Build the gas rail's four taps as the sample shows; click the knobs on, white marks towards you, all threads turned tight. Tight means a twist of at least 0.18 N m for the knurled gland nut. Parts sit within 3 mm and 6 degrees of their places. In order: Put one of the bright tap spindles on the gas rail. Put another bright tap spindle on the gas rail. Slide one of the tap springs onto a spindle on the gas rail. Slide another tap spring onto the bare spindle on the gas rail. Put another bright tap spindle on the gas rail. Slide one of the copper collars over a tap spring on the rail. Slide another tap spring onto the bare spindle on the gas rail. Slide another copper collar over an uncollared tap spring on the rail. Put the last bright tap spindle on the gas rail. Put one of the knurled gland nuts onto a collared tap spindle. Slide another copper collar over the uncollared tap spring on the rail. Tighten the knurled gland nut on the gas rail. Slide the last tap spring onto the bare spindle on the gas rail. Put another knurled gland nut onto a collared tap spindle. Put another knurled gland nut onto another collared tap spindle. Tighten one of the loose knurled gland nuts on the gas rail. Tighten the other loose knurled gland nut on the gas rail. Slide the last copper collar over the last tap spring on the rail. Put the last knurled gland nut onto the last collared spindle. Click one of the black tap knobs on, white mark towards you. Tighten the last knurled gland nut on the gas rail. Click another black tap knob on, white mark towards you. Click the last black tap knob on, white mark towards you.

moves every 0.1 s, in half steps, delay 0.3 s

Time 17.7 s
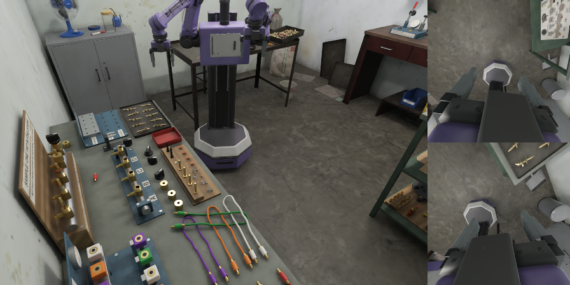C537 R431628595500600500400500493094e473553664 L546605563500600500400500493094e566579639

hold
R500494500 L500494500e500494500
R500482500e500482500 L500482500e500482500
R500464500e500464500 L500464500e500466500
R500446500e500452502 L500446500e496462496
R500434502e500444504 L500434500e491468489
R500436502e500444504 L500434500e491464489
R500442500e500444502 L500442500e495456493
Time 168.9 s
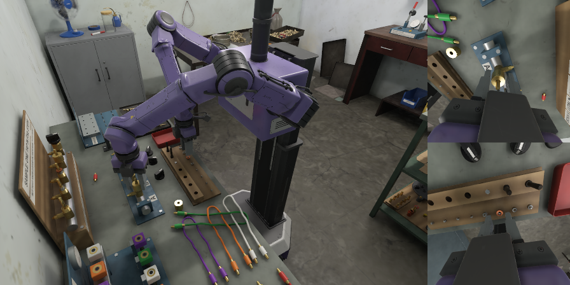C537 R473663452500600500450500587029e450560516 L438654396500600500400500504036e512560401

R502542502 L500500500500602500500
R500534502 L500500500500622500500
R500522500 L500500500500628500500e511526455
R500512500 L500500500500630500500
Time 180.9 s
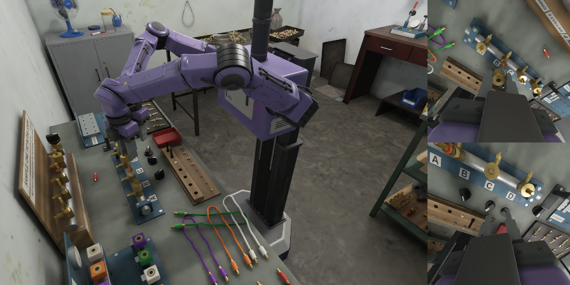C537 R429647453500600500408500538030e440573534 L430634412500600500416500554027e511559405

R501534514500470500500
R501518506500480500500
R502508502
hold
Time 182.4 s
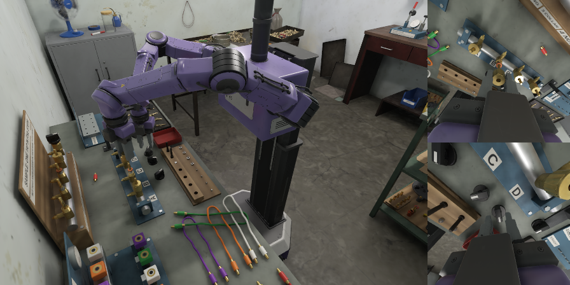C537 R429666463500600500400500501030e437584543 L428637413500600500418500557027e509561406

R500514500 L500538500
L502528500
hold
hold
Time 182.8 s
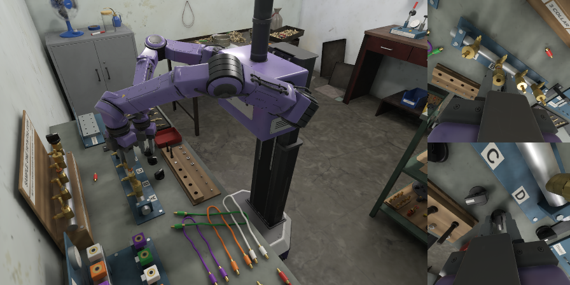C537 R429673463500600500400500500030e436588542 L428645413500600500419500558027e508564406

L500500500
R502498500500500500470
hold
hold
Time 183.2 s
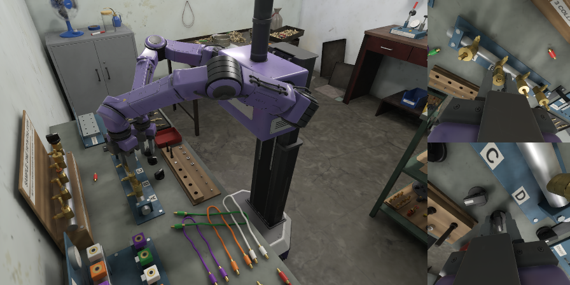C537 R429673463500600500400500500030e436588542 L428648413500600500419500558027e507565406

R500500500
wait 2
L500516500
L500530500
L500532500
L500522500500502500500
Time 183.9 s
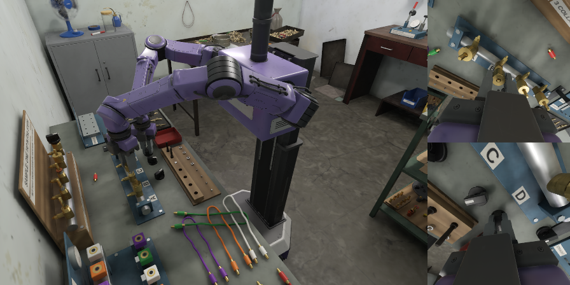C537 R429673463500600500400500500015e436588542 L428648413500600500419500558027e507565406

L502510500500514500500
L500506500500534500500e502510484
L500506500500570500500
L500506500500600500500
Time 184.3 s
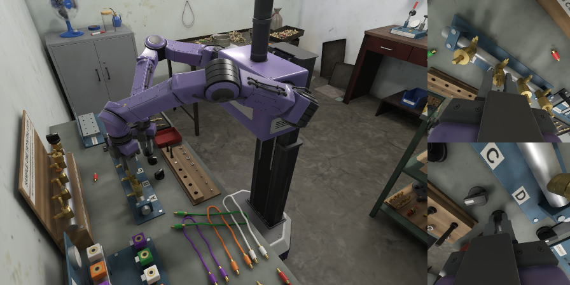C537 R429673463500600500400500500015e436588542 L428653413500600500419500558027e506567406

L500506500500620500500
L500506500500628500500e504528464
L500506500500632500500
L500506502500632500500
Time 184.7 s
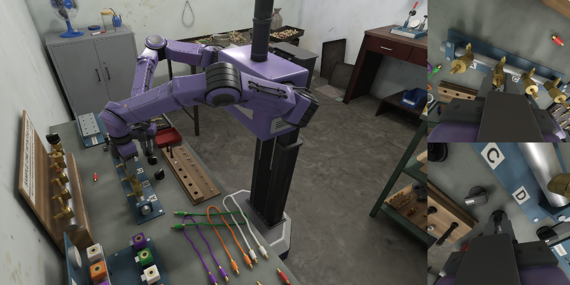C537 R430673463500600500400500500015e436588542 L428653413500600500442500582027e506569402

L500506502500632500500
L500506502500632500500e501532472
L500506502500632500500
L500506502500632500500
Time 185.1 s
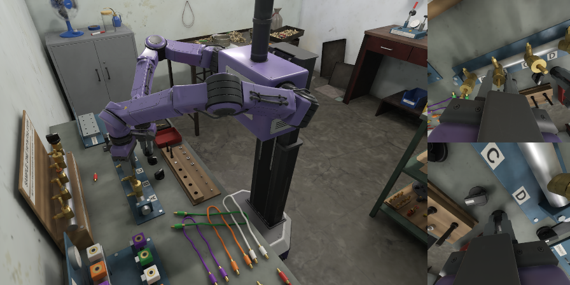C537 R430673463500600500400500500015e436588542 L428653413499600500514500599027e507573397

L500506504500632500500e500534478
L500506504500632500500
L500506504500632500500
L500506504500632500500e502536482
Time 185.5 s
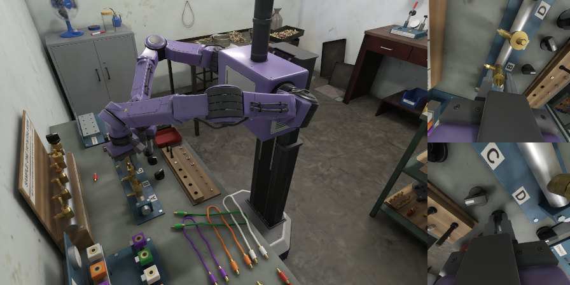C537 R429673463500600500400500500015e436588542 L428653413500600500579500561027e507578393

L502506504500632500500
L502506504500632500500
L502506504500632500500e501534486
L502506504500632500500
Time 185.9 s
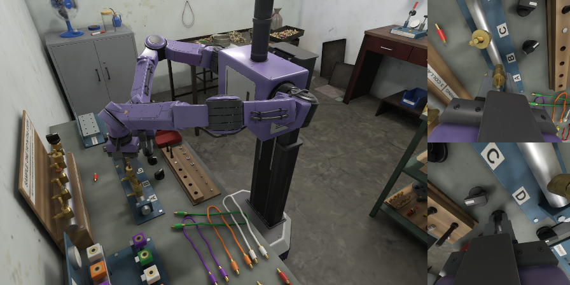C537 R429673463500600500400500500015e436588542 L428653413500600500599500489027e507583390

L502506504500632500500
L502506504500632500500e499536492
L502506502500632500500
L504504502500628498500
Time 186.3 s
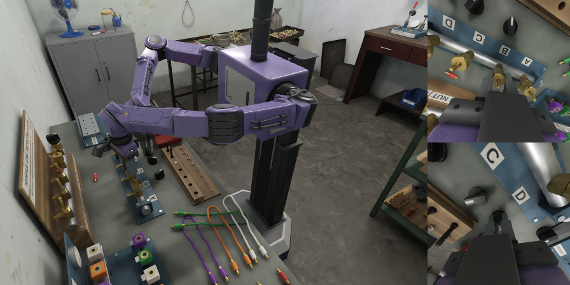C537 R429673463500600500400500500015e436588542 L428653413499600500563500423027e507588387

L504504502500612498500e503530494
L502504502500590500500
L502504502500560500500
L502504500500536500500
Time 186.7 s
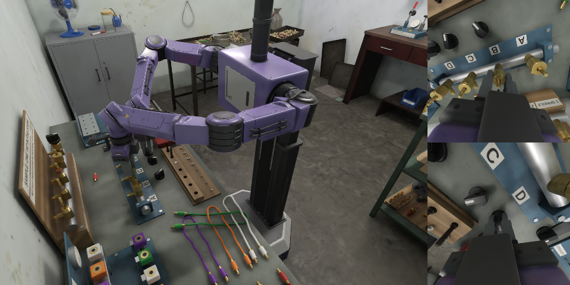C537 R429673463500600500400500500015e436588542 L428653413499600500492500400027e507593386

hold
hold
hold
hold
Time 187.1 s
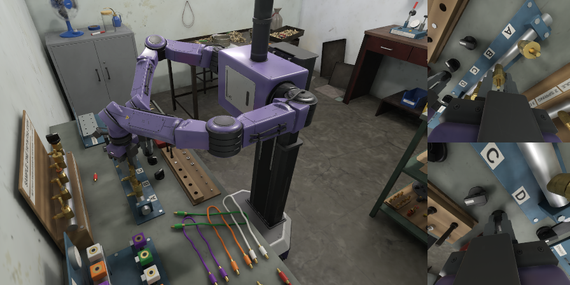C537 R429673463500600500400500500015e436588542 L428653413499600500452500412027e507596386

L502504500500486498510
L502506500500466498509
L502506500500430500500
L500500500500400500500e498480504
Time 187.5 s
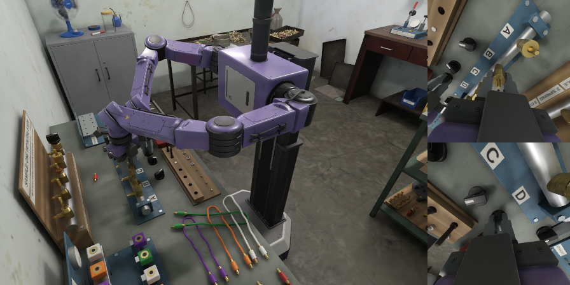C537 R429673463500600500400500500015e436588542 L428653413499600500450500413027e507596386

L500498500500380500500
L500498500500372500500
L500500500500370500500e499474506
L500500500500370500500
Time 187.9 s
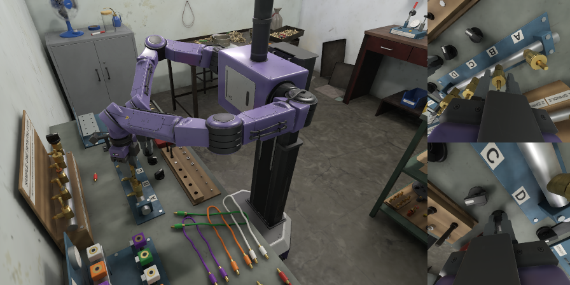C537 R429673463500600500400500500015e436588541 L428654413500600500490500400036e507594386

L500500500500370500500
L500500500500370500500e499474510
L500498500500370500500
L500498500502370500500
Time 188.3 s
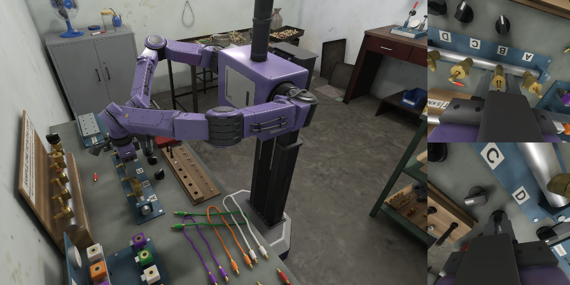C537 R429673463500600500400500500015e436588541 L428654413500600500562500422036e507589387

L500498498500370500500
L502500500500370500500e498470516
L502500500500370498500
L500500500502370500500
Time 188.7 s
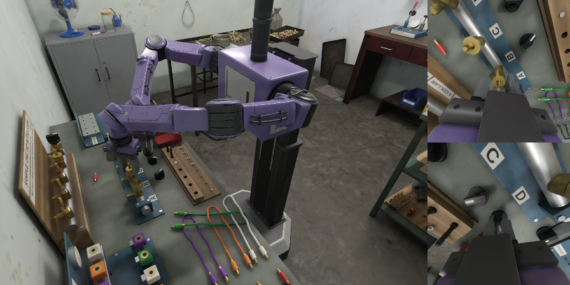C537 R429673463500600500400500500015e436588542 L428654413499600500599501487036e507584389

L500500500502370500500e498474518
L500498500500370500500
L500498500500370498500
L500500500500370498500
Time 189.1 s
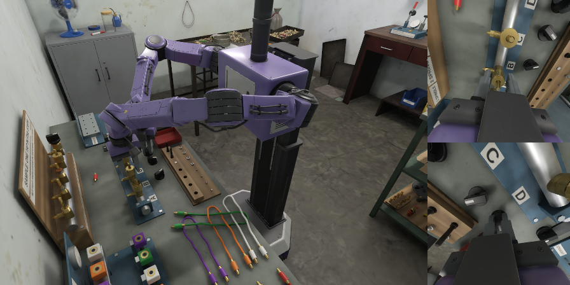C537 R429673463500600500400500500015e436588542 L428654413499600500580500560036e507579392

L500500500500370500500e497476526
L500500500500370500500
L502500500500370500500
L500498498500370500500
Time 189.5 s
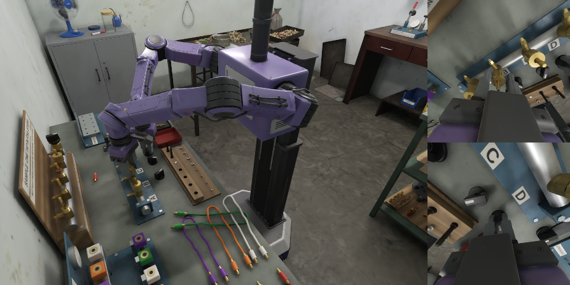C537 R429673463500600500400500500015e436588542 L428654413500600500515500599036e506574397

L500500500500370500500e497480530
L500500500500374500500
L500500500500390500500
L500500500500412500500
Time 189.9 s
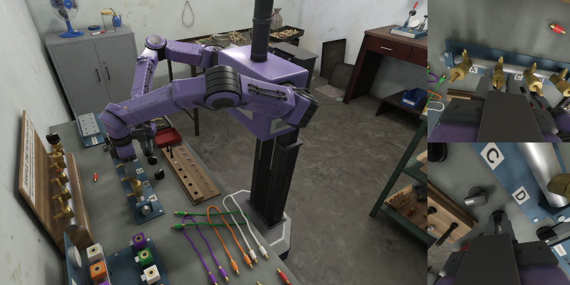C537 R429673463500600500400500500015e436588542 L428654413500600500442500581036e506570402

L500498500500442500500
L500498500500470500464
L500500500500502500500
L500500500500530500500
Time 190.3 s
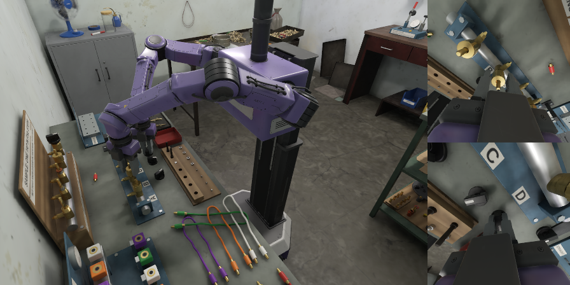C537 R429673463500600500400500500015e436588542 L428654413500600500405500532036e505567407

L500500500500568500500
L500500500500600500500e503516466
L500500500500620500500
L500500500500628500500
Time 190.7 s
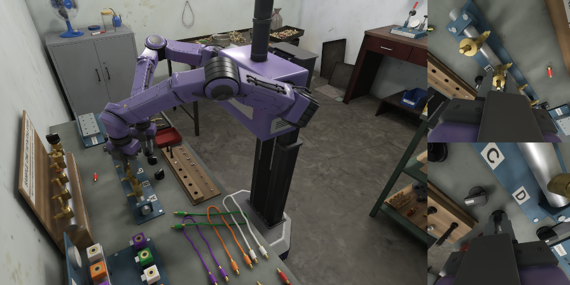C537 R429673463500600500400500500015e436588542 L428654413500600500406500534027e505567408

L500500500500630500500
L500500500500630500500
L500500500500630500500e503528466
L500500500500630500500
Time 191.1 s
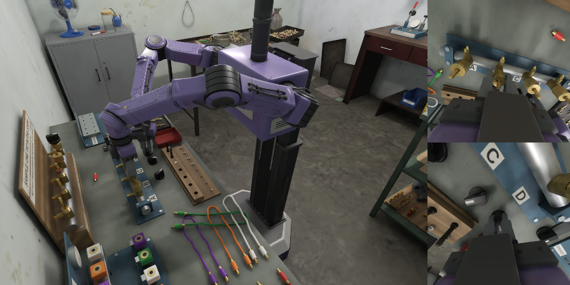C537 R429673463500600500400500500015e436588542 L428654413500600500450500586027e506569402

L500500500500630500500
L500500502500630500500
L500500502500630500500e503532474
L500500502500630500500
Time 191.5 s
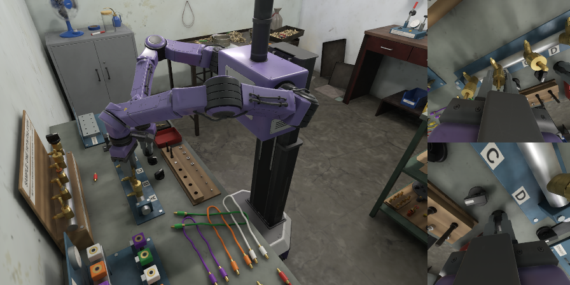C537 R429673463500600500400500500015e436588542 L428654413500600500524500597027e506574397

L500500502500630500500
L500500502502630500500
L500500502502630500500e502534480
L500500502500630500500
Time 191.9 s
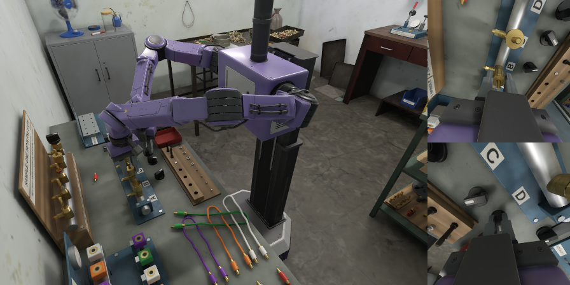C537 R429673463500600500400500500015e436588542 L428654413500600500585500553027e507578393

L500500502500630500500
L500500502500630500500e501534486
L500500502500630500500
L500500502500630500500
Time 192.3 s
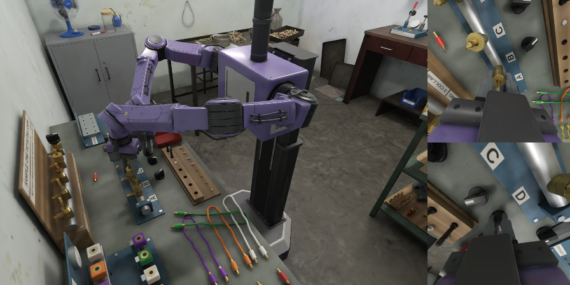C537 R429673463500600500400500500015e436588542 L428654413500600500598500479027e507584389

L500500502500630500500
L500500502500630500500e501534492
L500500502500630500500
L500500502500628500500
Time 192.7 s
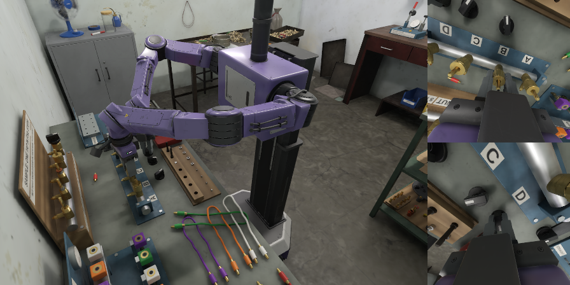C537 R429673463500600500400500500015e436588542 L428654413500600500555500417027e507589387

L500500500500612500500
L500500500500590500500
L500500500500558500500e500516498
L500500500500532500500
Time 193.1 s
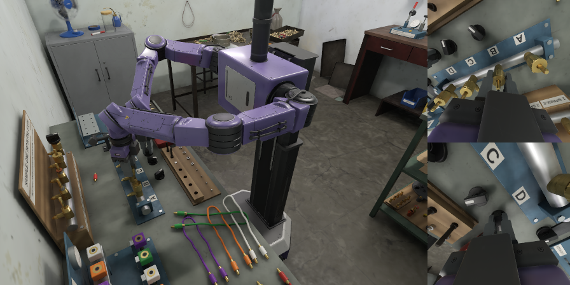C537 R429673463500600500400500500015e436588542 L428654413500600500482500402027e507594386

L500500500500514500500
hold
hold
hold
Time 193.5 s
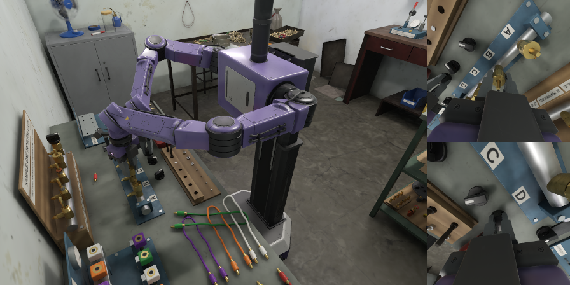C537 R429673463500600500400500500015e436588542 L428654413500600500450500413027e507596386

L500500500500484500510
L500500500500464500509
L500500500500430500500
L500500500500400500500e500484502
L500500500500380500500
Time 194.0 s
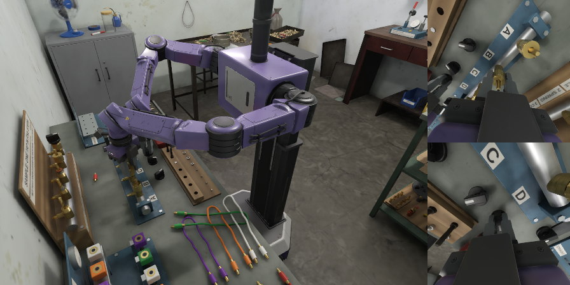C537 R429673463500600500400500500015e436588542 L428654413500600500451500413029e507597386

L502500500500372500500
L502500500500372500500
L500498500500370500500e501474506
L500500500500370500500
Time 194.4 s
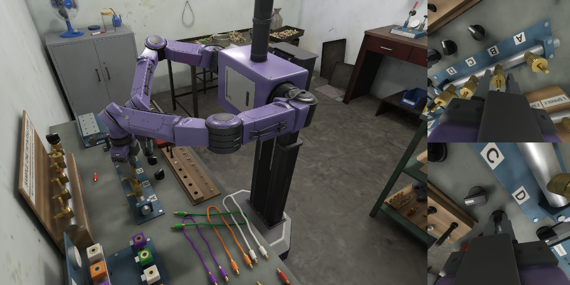C537 R429673463500600500400500500015e436588542 L428654413500600500500500400036e507594386

L500500500500370500500
L500500500500370500500
L500498500500370500500e501470512
L500498500500370500500
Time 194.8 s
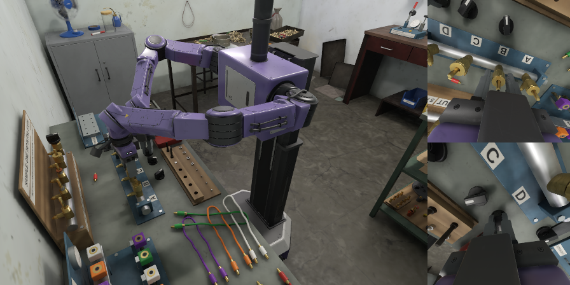C537 R429673463500600500400500500015e436588542 L428654413500600500569500428036e507589387

L500500500502370500500
L500500500502370500500
L502500500500370500500e496474518
L500498500500370498500
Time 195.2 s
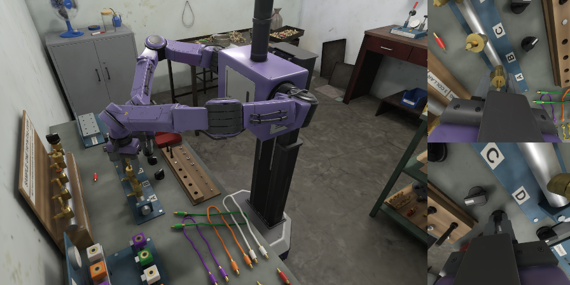C537 R429673463500600500400500500015e436588542 L428654413500600500600500497036e507583390

L500500500500370500500
L500500500500370500500
L502500500500370500500e498474524
L500498500500370500500
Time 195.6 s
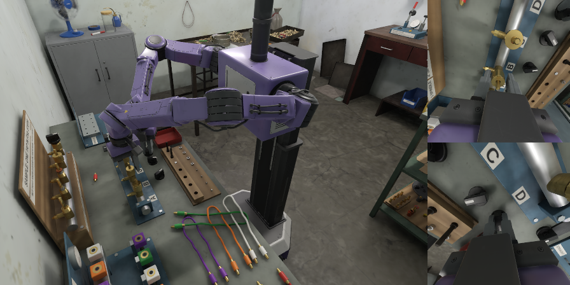C537 R429673463500600500400500500015e436588542 L428654413500600500574500567036e507578393

L500498500500370500500
L500500500500370500500
L500500500502370500500e497478528
L500500500502370500500
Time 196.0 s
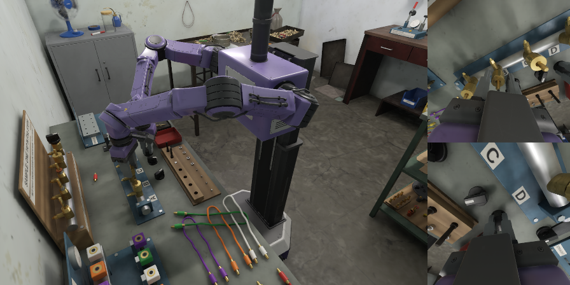C537 R429673463500600500400500500015e436588542 L428654413500600500506500600036e506573397

L500498500502374500500
L500498500500390500500
L500498500500412500500
L500500500500442500500
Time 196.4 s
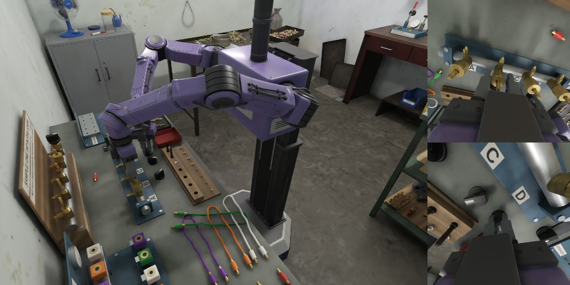C537 R429673463500600500400500500015e436588542 L428654413499600500434499575036e506569403

L500500500500470500464
L500500498500502500500e501504492
L500500498500530500500
L500500498500568500500
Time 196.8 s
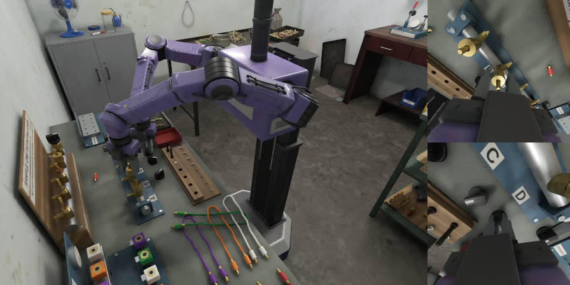C537 R429673463500600500400500500015e436588542 L428654413499600500404499529036e505567408

L500500500500600500500
L500500500500620500500
L500500500500628500500e504522464
L500500500500630500500
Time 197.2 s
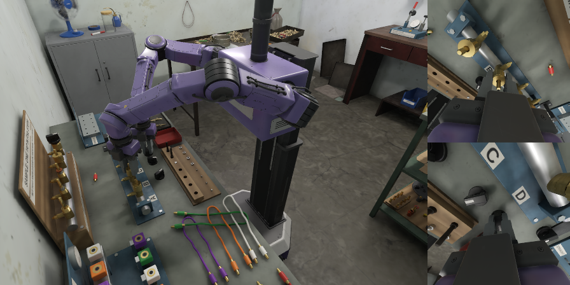C537 R429673463500600500400500500015e436588542 L428654413500600500408500539027e505567406

L498500500500630500500
L498500500500630500500
L498500500500630500500e503530468
L498500500500630500500
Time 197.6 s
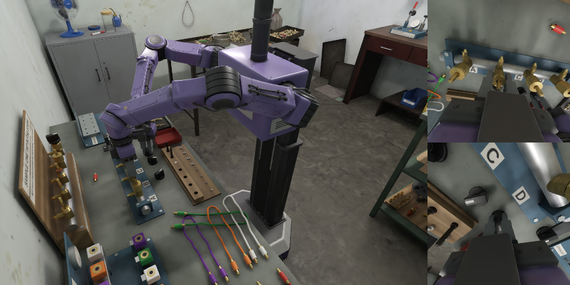C537 R429673463500600500400500500015e436588542 L428654413500600500458500591027e506571401

L498500502500630500500
L498500502500630500500
L498500502500630500500e504532476
L500500502500630500500
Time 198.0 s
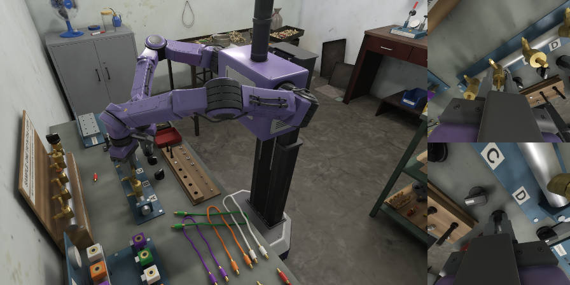C537 R429673463500600500400500500015e436588542 L428654413500600500533500594027e506575395

L500500502502630500500
L500500502502630500500e502534480
L500500502502630500500
L500500502500630500500
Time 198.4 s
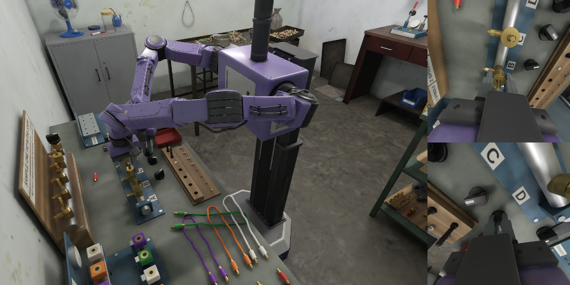C537 R429673463500600500400500500015e436588542 L428654413500600500590500544027e507580392

L500500502500630500500
L500500502500630500500e501534488
L500500502500630500500
L502500502500630500500
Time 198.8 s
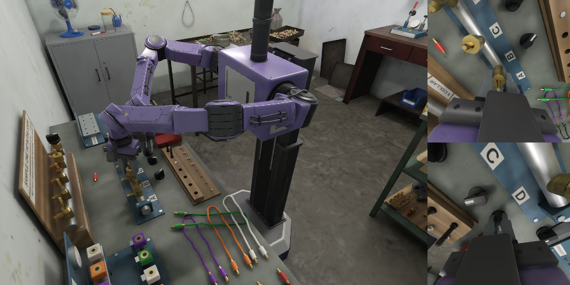C537 R429673463500600500400500500015e436588542 L428654413500600500595500469027e507585389

L502500502500630500500e501530492
L502500502500630500500
L502500502500628500500
L502500502500612500500e500526496
